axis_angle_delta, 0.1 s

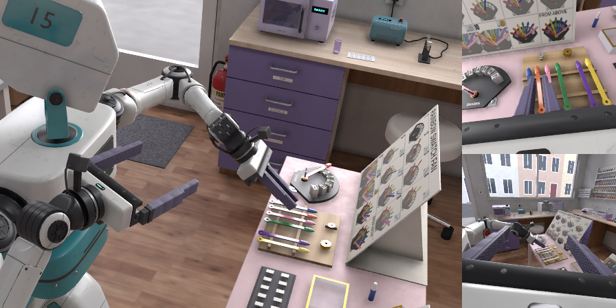R 326 -83 350, 39 92 -7, 91 -40 -12, 128. L 536 316 53, 75 0 -66, 0 -100 0, 16. Base. Camera 625 -940 963, -17 83 -53, 96 26 9

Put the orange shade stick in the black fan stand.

left position: 0.1 0.0 -0.4; rotation: -0.73 0.63 0.25 0.1
